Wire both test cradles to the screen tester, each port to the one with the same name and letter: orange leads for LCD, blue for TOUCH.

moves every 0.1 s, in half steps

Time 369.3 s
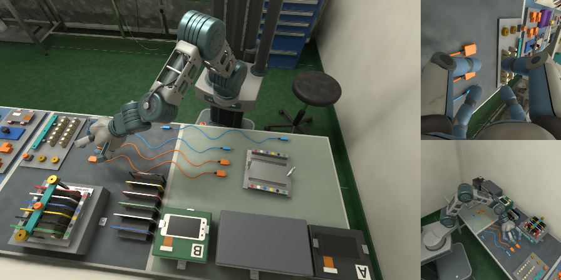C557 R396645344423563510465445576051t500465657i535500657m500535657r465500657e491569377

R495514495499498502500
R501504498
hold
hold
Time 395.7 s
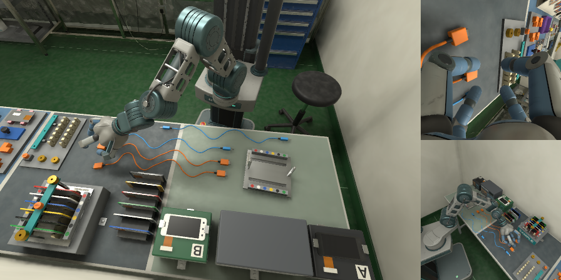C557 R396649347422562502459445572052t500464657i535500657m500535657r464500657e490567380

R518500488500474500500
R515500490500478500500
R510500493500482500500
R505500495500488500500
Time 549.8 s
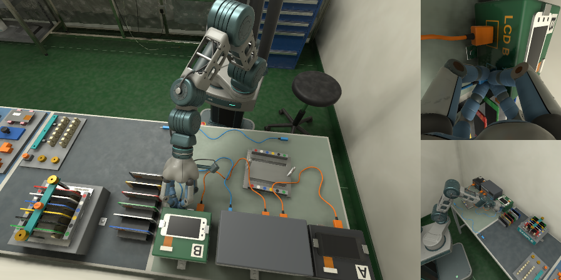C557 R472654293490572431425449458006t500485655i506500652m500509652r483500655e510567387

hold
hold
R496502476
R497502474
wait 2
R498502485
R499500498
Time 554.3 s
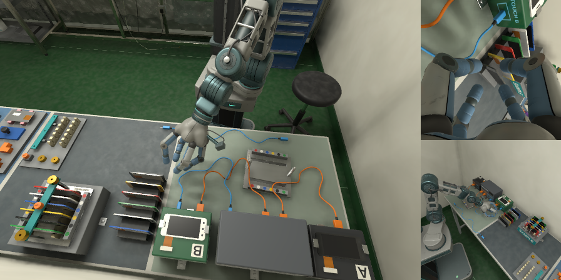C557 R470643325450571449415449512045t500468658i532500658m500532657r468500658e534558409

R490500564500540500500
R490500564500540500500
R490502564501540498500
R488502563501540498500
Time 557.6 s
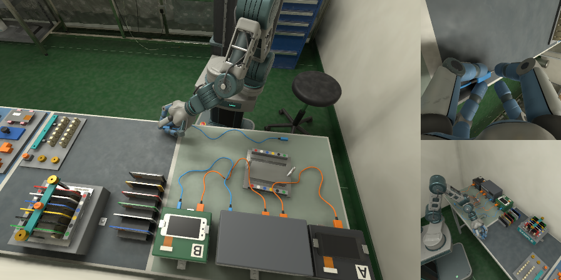C557 R451662375430571508459450576021t500480658i520500658m500520658r480500657e528562400

R500506500t500519489i470500482m500470482r529500483
R500506500t500528480i459500467m500459467r541500468
R500500500t500523486i470500478m500470478r534500476
R500492500t500516491i482500488m500482488r526500484
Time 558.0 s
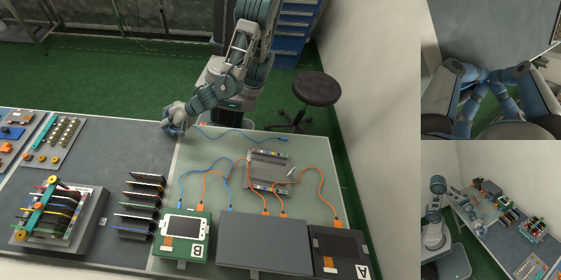C557 R451662375430571508459450576006t500483655i509500652m500508651r483500655e528562399

R503478497500498500500t500514493i485500490m500485490r523500486
R508464492500496500500
R522450479500488500500
R537444465500478500500
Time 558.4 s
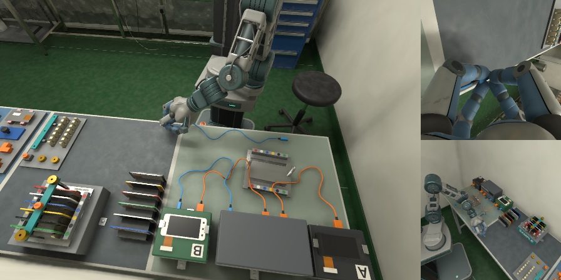C557 R455654372429571504454450573007t500483655i509500652m500509652r483500655e532560405

R549448453500470500500
R554456449500466500500
R558468444501464498500
R560476442501464498500t500517491i481500487m500482488r527500483
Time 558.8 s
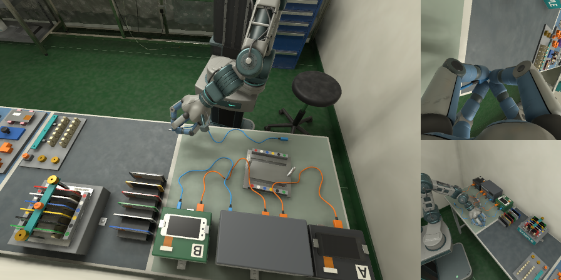C557 R467645360431571486436450559007t500483655i509500652m500509652r483500655e540558416

R561482440500462500500
R561486438500462500500t500515493i484500490m500485490r524500486
R561492438500464500500
R561496438500464500500t500517491i481500487m500482488r527500483
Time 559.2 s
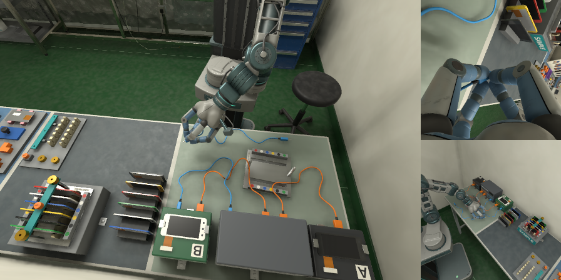C557 R480643347437571468423450540007t500483656i509500652m500509652r483500656e543557421

R563498439500462500500t500515492i484500489m500484490r524500485
R561498438501462498500e511502505
R561498438501462498500
R563498441498462499500t500517490i481500487m500482487r527500482
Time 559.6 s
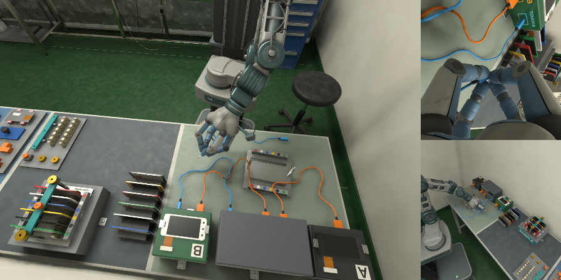C557 R494642333449572453415450516007t500483656i509500652m500509652r483500656e545558421

R561498438498462499500r527500483
R559498438501464498500t500519489i479500485m500479485r530500480
R561496438501464498500t500522486i474500480m500474480r535500475
R561496438500462500500t500518489i479500485m500479485r530500480
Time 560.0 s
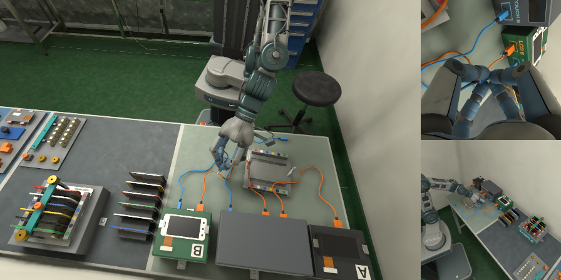C557 R508642320464572441413451493006t500483655i509500652m500508652r483500655e545558419

R561494438500462500500t500522487i474500480m500475481r534500475
R560492436499462498500t500525483i470500474m500471475r539500469
R557496437499462498500t500528480i466500469m500467470r543500463
R555502439500464500500t500531477i463500464m500463464r546500457
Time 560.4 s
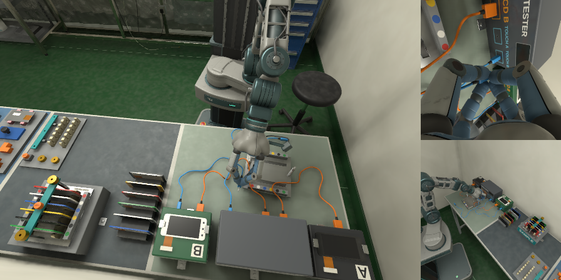C557 R521641306481572433419451469005t500484655i508500652m500508651r483500655e543558413

R543520450500472500500t500532476i461500461m500462462r547500454
R527536464500480500500
R510536478499488498500
R503528490
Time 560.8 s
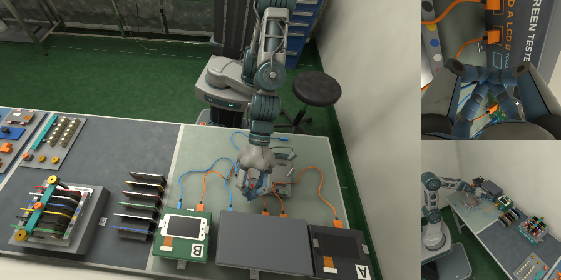C557 R527647299490572431423451459005t500484655i508500652m500508651r483500655e541560404

R499516498t500530478i463500464m500464465r545500458
Rt500526483i468500472m500469473r541500466
Rt500521487i474500479m500475480r535500474
R499500502t500516491i480500486m500481487r529500481
Rt500513493i485500490m500485490r524500485
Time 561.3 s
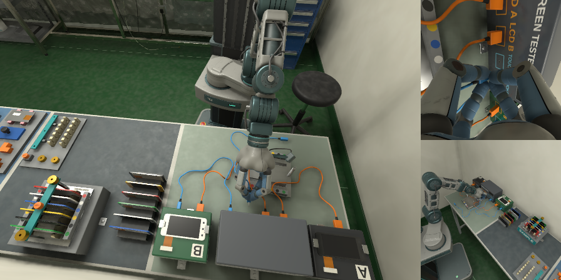C557 R527649299491572431423451459006t500483655i509500652m500508652r483500655e540561403

Rm500485490
R499506496499500502500
R499516487501498504500
R499522481501498504500
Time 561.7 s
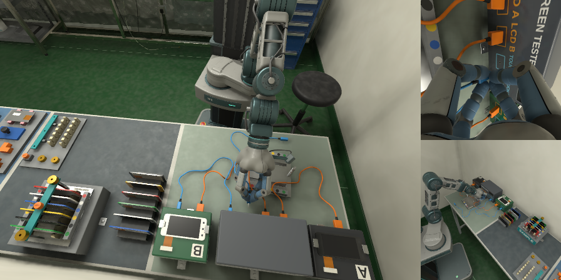C557 R527650298490572431424450459007t500483655i509500652m500509652r483500655e540561401

R498520479499498504500
R497516481499500504500
R499512483499500504500
R498506485
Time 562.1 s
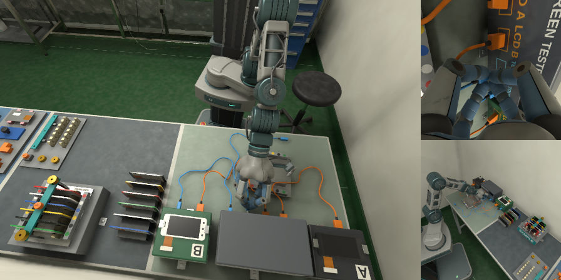C557 R526654294488571431426448458007t500483655i509500652m500509652r483500655e540563395

R498502487
R498500485
R499500483
R499500487
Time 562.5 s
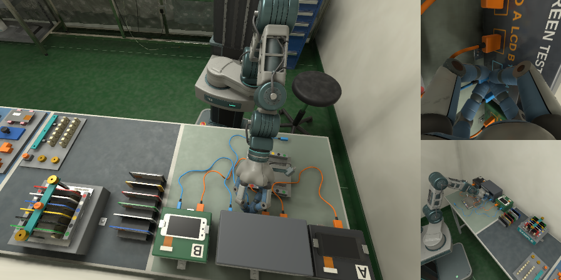C557 R526654290488571431426448458007t500483655i509500652m500509652r483500655e539564393

hold
hold
R499500498t500514493r525499484
Rt500516492i481500487m500482487r528499482
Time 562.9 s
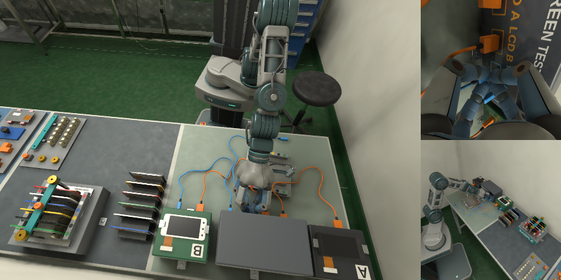C557 R526654290488571431426448458007t500483655i509500652m500509652r483500655e539565392

R500500494t500522487i474500479m500475480r535499474
R499502487t500525484i469500474m500470475r539499468
R497502481t500528481i466500469m500467470r543499463
R498502479t500531477i463500463m500463464r546500456
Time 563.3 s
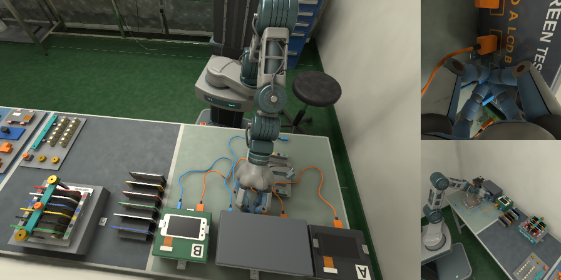C557 R526655288488572431426448458005t500484655i509500652m500508651r483500655e539565391

R496500476t500532476i461500460m500462461r547500453
R498504477i461500461
R498502479t500532475r547500455
hold
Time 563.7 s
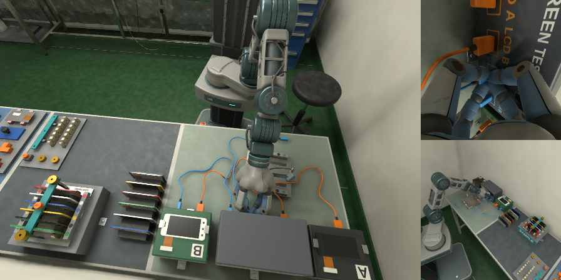C557 R526655287488572432426448458004t500484654i508500652m500507651r484500655e539566389

hold
R499502489
R501500498
R501500502
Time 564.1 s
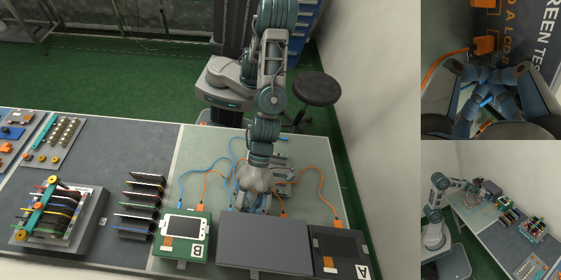C557 R526654287488572431426448458004t500484654i508500652m500507651r484500655e539565390

R501500504
R500500500
R499500498t500529480i466500468m500467469r543500463
R499500496t500524485i471500476m500472477r537500471
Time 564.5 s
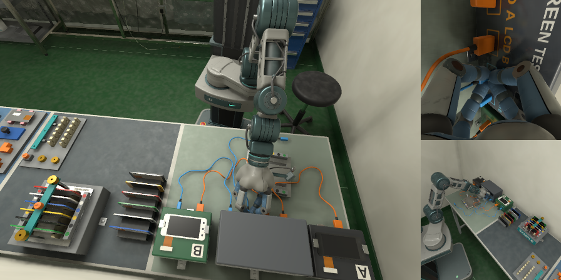C557 R526654287488571431426448458005t500484654i509500652m500507651r484500655e539565390

Rt500519489i477500483m500478483r531500478
hold
Rt500523485i472500477m500473478r536500473
R500500500t500527482i468500472m500469473r541500467
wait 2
Rr540500467
Rt500523485i472500477m500473478r536500473
Rt500510495i487500492m500488492r516500491
Rt500499500i501500500m500501500r499500500
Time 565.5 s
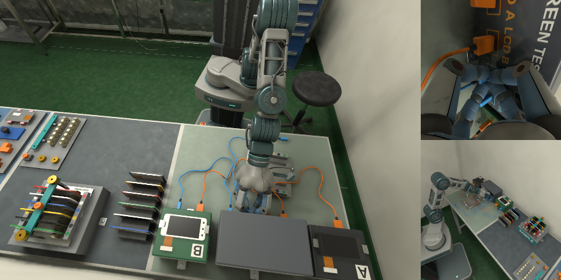C557 R526654287488571431426447458006t500484654i509500652m500508652r483500655e539565390

R501502498t500497500i504500500m500504500r497500500
Rt500496500i506500500m500505500r496500500
Rt500489501i516500503m500516503r489500501
Rt500486502i520500505m500518504r487500501
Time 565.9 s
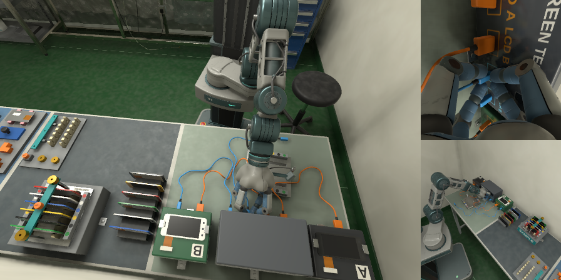C557 R526655287488571431426448458016t500478655i513500651m500513651r477500656e539565390

Rt500489502i524500506m500521506
R498496493500500500500t500496501i525500507m500521506r496500501
R496496491t500500501i525500507m500521507
Ri525500508m500522507
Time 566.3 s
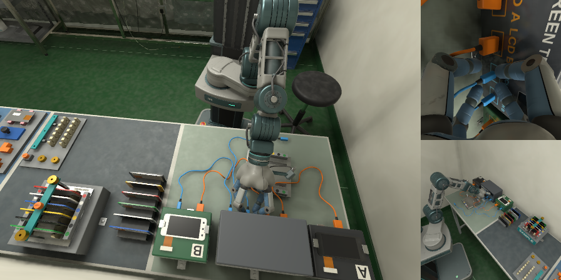C557 R526655289489572432426448458036t500468657i523500653m500522653r468500657e539565391

R497496489i526500507m500522507
R498496493i527500507m500523507
R499490502498498501500i527500507m500523507
R501484513498494501500i526500507m500523506
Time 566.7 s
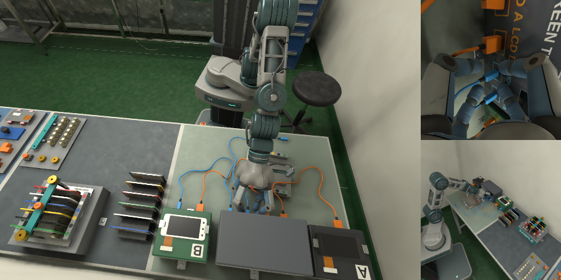C557 R526655291489572432426448457043t500468657i531500656m500531657r468500657e539564392

R500472523498486499500
R502464530499476498500i515500503
R506464539501468498500i503500501m500506501
R515466548500464500500i486500497m500490498
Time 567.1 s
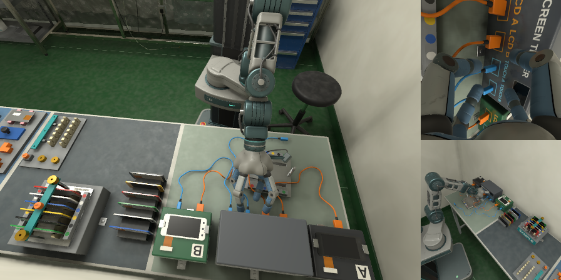C557 R527648297500571430433448447061t500468657i551500661m500548661r469500657e536560401

R523474552500462500500i482500496m500485497
R526482553501462498500i484500496m500485497
R531488552501462498500i491500498
R533490553501462498500
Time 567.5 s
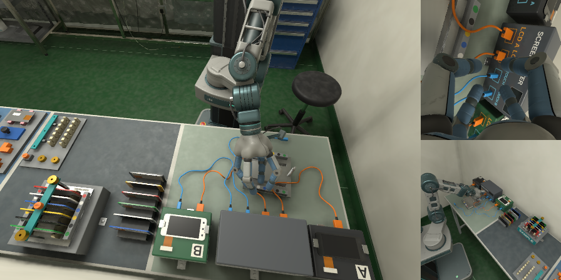C557 R533643308519571432450447431046t500468657i534500658m500533658r469500657e535558410

R533494553501462498500m500498499
R533494553502462499500
R533494553502460499500
R535496553501460498500
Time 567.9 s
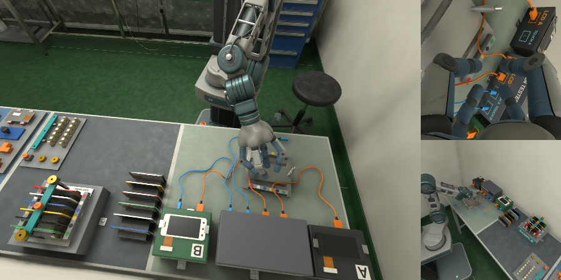C557 R541642320537571440470448420044t500468657i532500658m500531657r469500657e534557413

R533496553501462498500
R533496553502462499500e501500496
R535496553502460499500e503502490
R535496553501460498500
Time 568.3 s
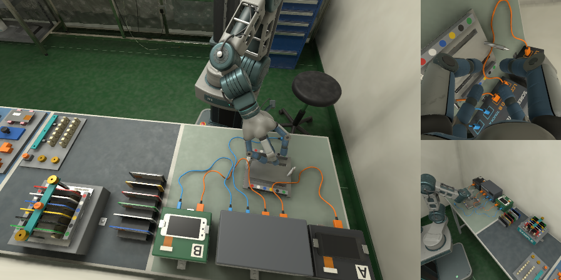C557 R548641331552571453493449415044t500468657i532500658m500531657r469500657e534557413

R533496553501462498500
R533496553502462499500
R535494552502462499500
R535494552502462499500
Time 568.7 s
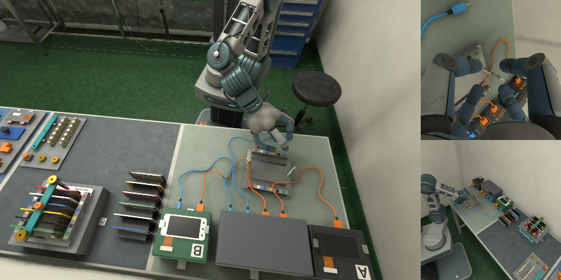C557 R556640343563571469516449416044t500468657i532500658m500531657r469500657e533557413

R533502551502462499500
R533512547502462499500
R524528534501468498500
R513544520501476498500
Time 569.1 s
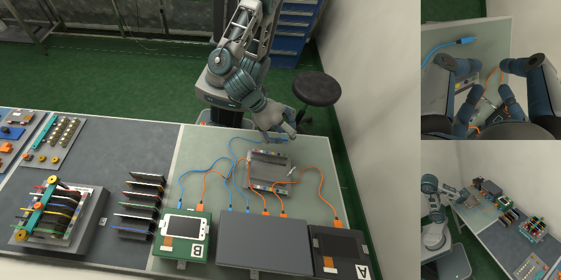C557 R562643353570571487537449422044t500468657i532500658m500531657r469500657e531558410

R506544510502486501500
R501532504e497510482
R501518502
hold
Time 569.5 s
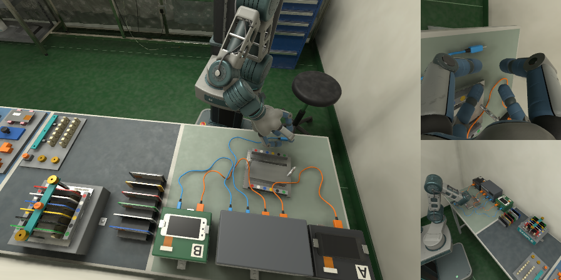C557 R563650355570571492542450425044t500468657i532500658m500531657r469500657e529559405

hold
hold
R509508511
R519520520500502500500
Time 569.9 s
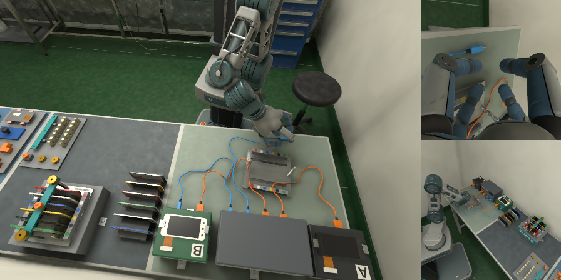C557 R564651355570571492542450424044t500468657i532500658m500531657r469500657e530559406

R527530529e517506513
R527536530500502500500e519512514
R522532525500502500500e512510510
R512526516e502510507
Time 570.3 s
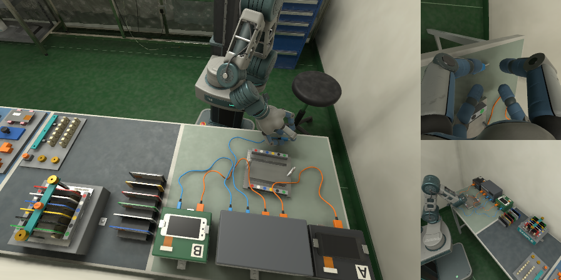C557 R569658361570571491541450424044t500468657i532500658m500531657r469500657e532561408

R505518505
R503512503
hold
hold
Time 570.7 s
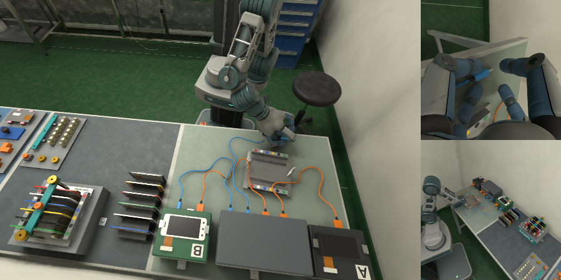C557 R570660362570571491541450424043t500469657i532500658m500531657r469500657e532562408

hold
R499504502t500511500i488500500m500488500r511500500
R499506502
R501508502t500512500i487500500m500488500r511500500e499510502
